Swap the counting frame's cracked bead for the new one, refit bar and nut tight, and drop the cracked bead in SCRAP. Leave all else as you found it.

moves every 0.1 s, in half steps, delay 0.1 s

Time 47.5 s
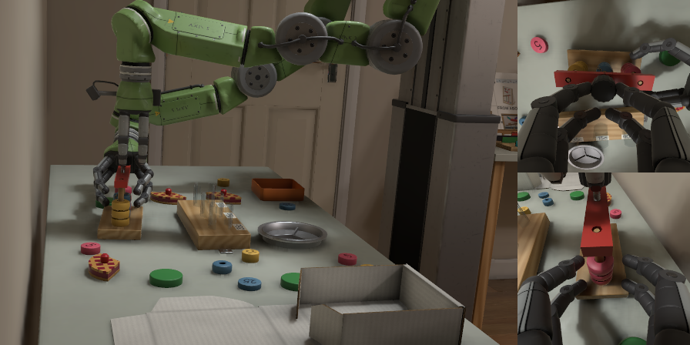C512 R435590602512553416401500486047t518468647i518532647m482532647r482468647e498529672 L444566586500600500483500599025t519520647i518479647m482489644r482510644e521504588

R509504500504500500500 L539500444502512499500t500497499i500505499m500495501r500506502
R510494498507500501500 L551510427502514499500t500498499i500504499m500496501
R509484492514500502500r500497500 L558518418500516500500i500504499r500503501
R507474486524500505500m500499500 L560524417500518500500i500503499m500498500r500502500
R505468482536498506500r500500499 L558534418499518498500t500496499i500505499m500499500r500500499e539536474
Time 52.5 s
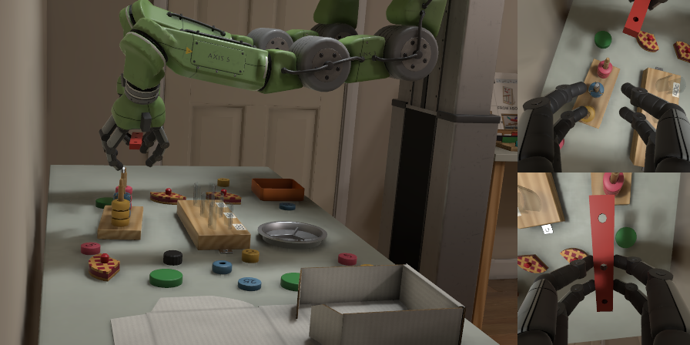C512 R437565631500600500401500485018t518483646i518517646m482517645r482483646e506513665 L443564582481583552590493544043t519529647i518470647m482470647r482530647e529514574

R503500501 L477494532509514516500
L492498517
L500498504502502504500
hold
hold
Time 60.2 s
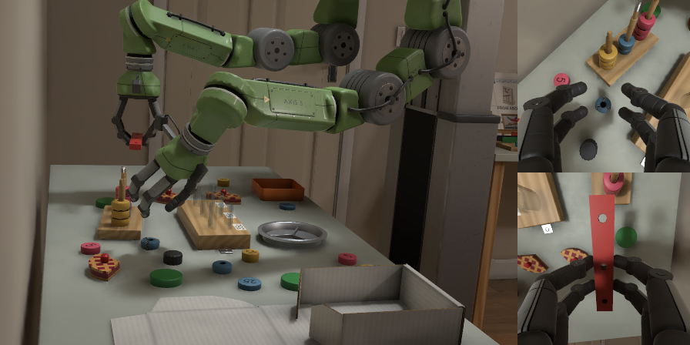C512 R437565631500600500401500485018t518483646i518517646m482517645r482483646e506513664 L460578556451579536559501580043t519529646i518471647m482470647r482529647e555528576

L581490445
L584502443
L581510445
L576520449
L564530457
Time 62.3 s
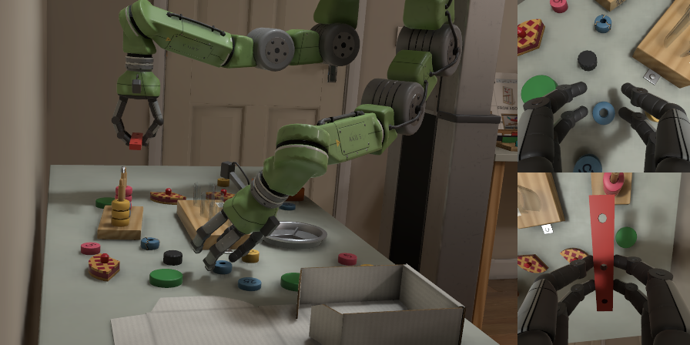C512 R437565631500600500401500485018t518483646i518517646m482517645r482483646e506513664 L490594535451579537560500580043t519529646i518471647m482470647r482529647e565532574

L503506501t500492500i500508500m500509500r500492500
L501502502t500489500i500512500m500512500r500488500
Lt500499500i500502500m500503500r500498500
Lt500495498i500509497m500510497r500491497
Lt500491497i500514495m500517494r500484494
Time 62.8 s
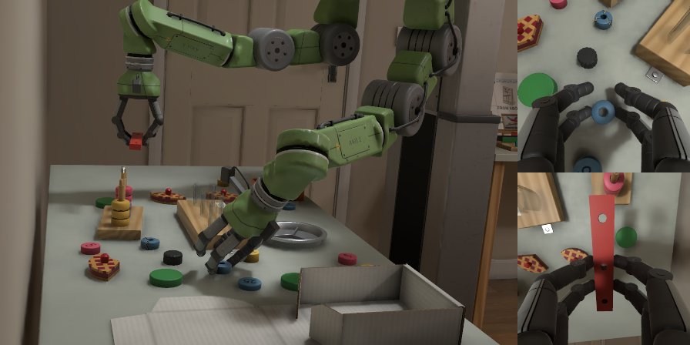C512 R437565631500600500401500485018t518483646i518517646m482517645r482483646e506513664 L490596535451579537560500580028t519522646i518479647m482477647r482523647e565532574

Lt500485495i500520492m500522491r500478491
Lt500490496i500515494r500479492
Lt500495498i500508497m500521492
Lt500499500i500502500
L503494501t500502501i500497501m500517494r500484494
L503488501t500509503i500488504m500506498r500494498
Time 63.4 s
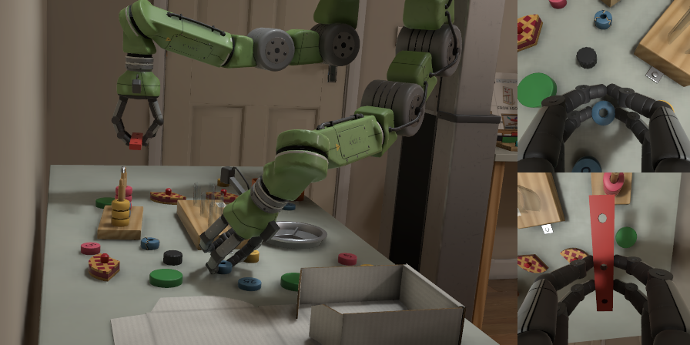C512 R437565631500600500401500485018t518483646i518517646m482517645r482483646e506513664 L490596535451579537560500580000t518510642i518496640m482479646r482521646e565532574

L501474502t500504501i500494502m500513496r500488496
L499460503500502500500t500497498i500504498m500521492r500479492
L493446510500504500500t500493497i500509496
L488436516499508498500i500508497
L475432528499512498500i500503499
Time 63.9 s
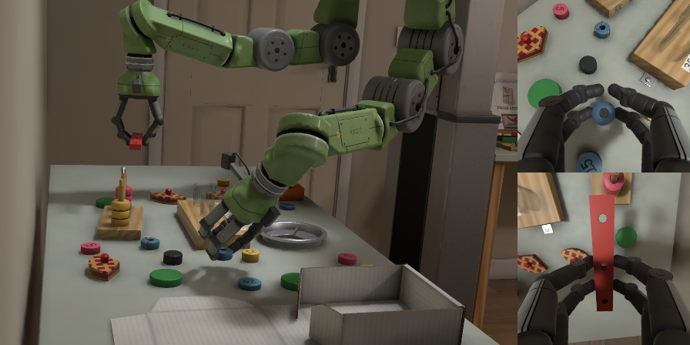C512 R437565631500600500401500485018t518483646i518517646m482517645r482483646e506513664 L489587536451579537561500579000t518510642i518495640m482479646r482521646e565529575

L463436540499516498500t500499500
L449442553499518498500i500501500
L441452561499520498500
L438462567500520500500
L433470571500520500500
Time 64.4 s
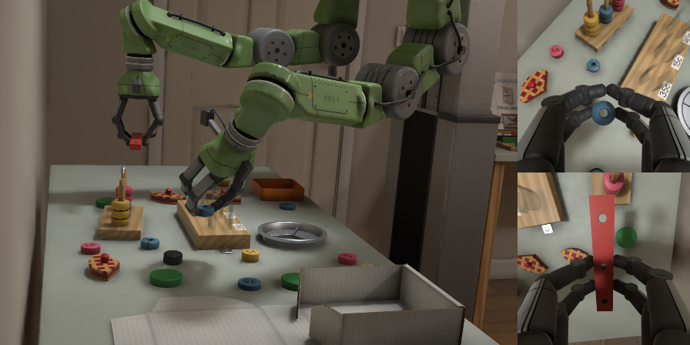C512 R437565631500600500401500485018t518483646i518517646m482517645r482483646e506513664 L477572548459581543572500569000t518510642i518496640m482479646r482521646e559524574

L428476575500522500500
L425478577500524500500
L425478577501522502500
L425478579501522502500
L425482579503522501500
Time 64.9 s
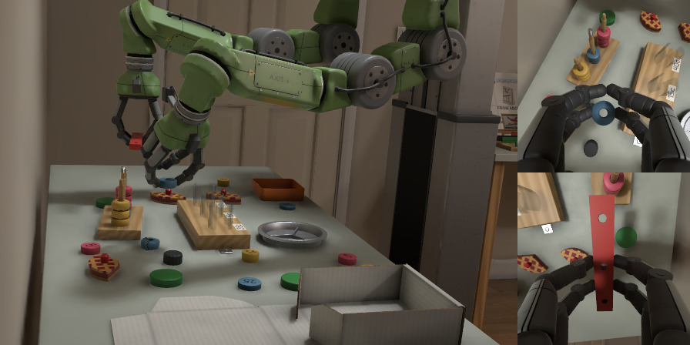C512 R437565631500600500401500485018t518483646i518517646m482517645r482483646e506513664 L460567565468581549583500555000t518510642i518496640m482479646r482521646e547520573

L425484579503522503500
L431486572503520503500
L439490564502518504500
L456492548502512504500
L472494532501508502500
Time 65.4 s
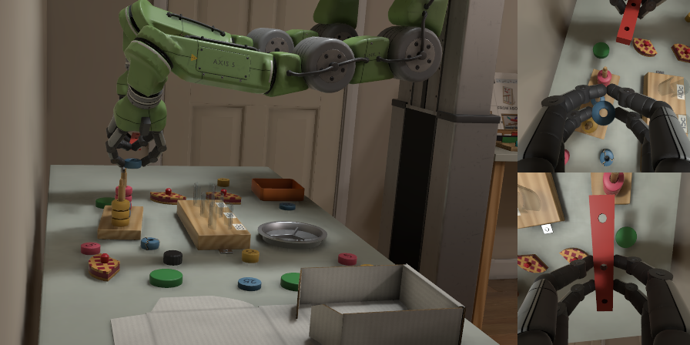C512 R437565631500600500401500485018t518483646i518517646m482517645r482483646e506513664 L442564584477580556592499539000t518510642i518496640m482479646r482521646e530514574

L489496514
hold
L502498499501500502500
hold
hold
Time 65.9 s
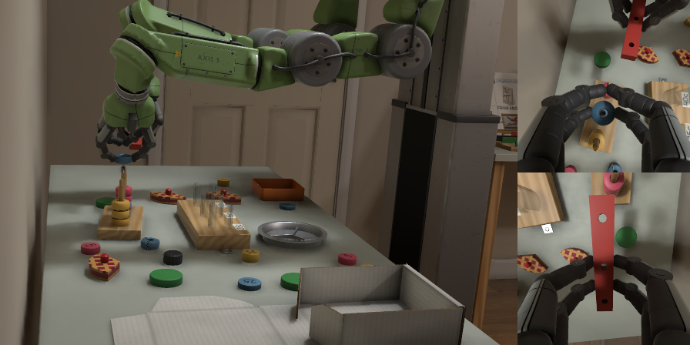C512 R437565631500600500401500485018t518483646i518517646m482517645r482483646e506513665 L438563589479579557594500535000t518510642i518496640m482479646r482521646e525512575

L502502499
L504506500
L504512500
L504518500
L502524499
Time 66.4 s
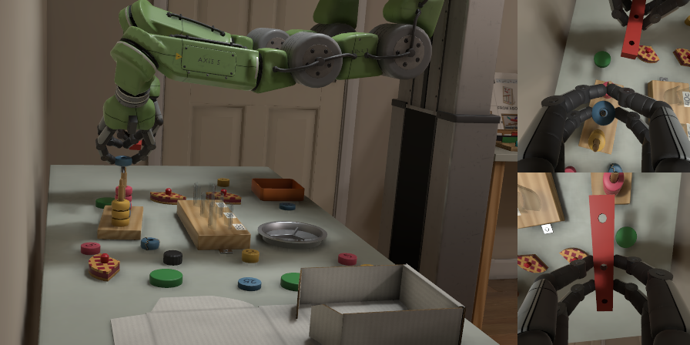C512 R437565631500600500401500485018t518483646i518517646m482517645r482483646e506513665 L438565589479579558594500535000t518510642i518496640m482479646r482521646e526513575

L502528499
L503524501
L503518501
L503510501
L503506501
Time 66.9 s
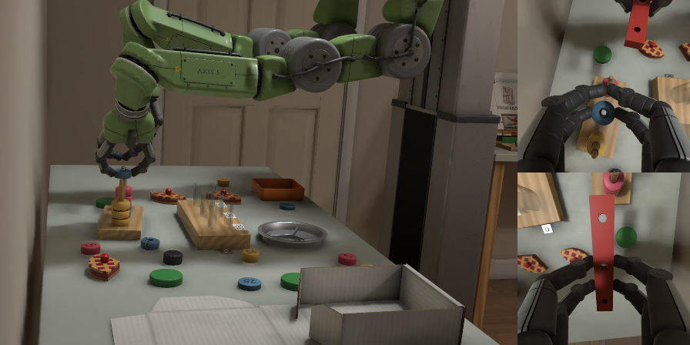C512 R437565631500600500401500485018t518483646i518517646m482517645r482483646e506513665 L438571588479579558594500535000t518510642i518496640m482479646r482521646e525515574

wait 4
L503498501
hold
L504500500
L504508500
L503516501
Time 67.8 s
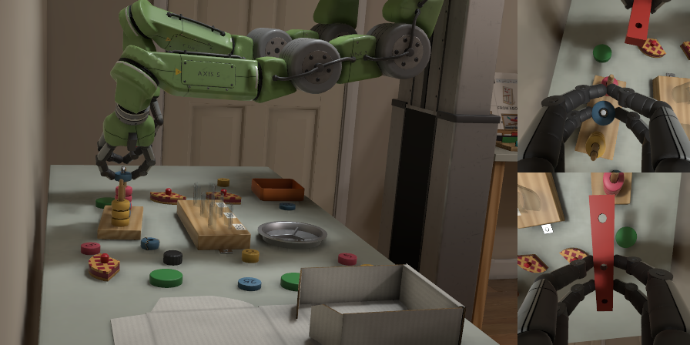C512 R437565631500600500401500485018t518483646i518517646m482517645r482483646e506513665 L438572588479579558594500535000t518510642i518496640m482479646r482521646e526516575

L503526501
L503534501
L503534501
L503530501
L503520501
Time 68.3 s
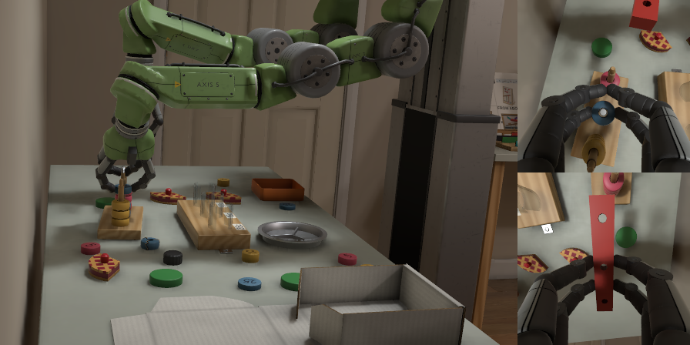C512 R437565631500600500401500485018t518483646i518517646m482517645r482483646e506513665 L438580589479579558594500535000t518510642i518496640m482479646r482521646e525518574

L503510501r500480493
L503504501t500504501i500495501m500514495r500486495
L502502499t500513504i500484505m500501499r500499499
Lt500518505i500476506m500492501r500507501
Lt500516504i500479505m500491501r500509501
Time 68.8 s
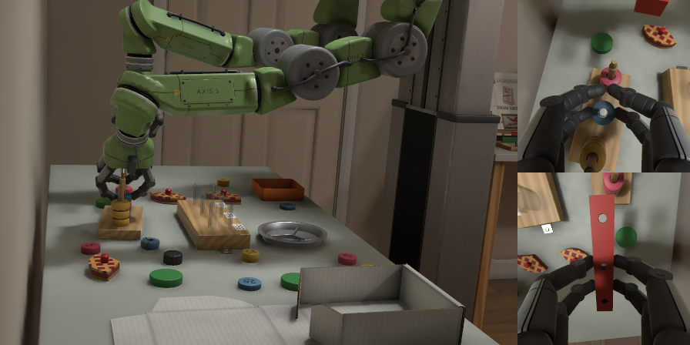C512 R437565631500600500401500485018t518483646i518517646m482517645r482483646e506513665 L438582588479579558594500535014t518517644i518488643m482478646r482522646e524518574

Lt500509501m500491501r500509501
L503498501m500496500r500504500
Lm500499500
L503494501
L503486501
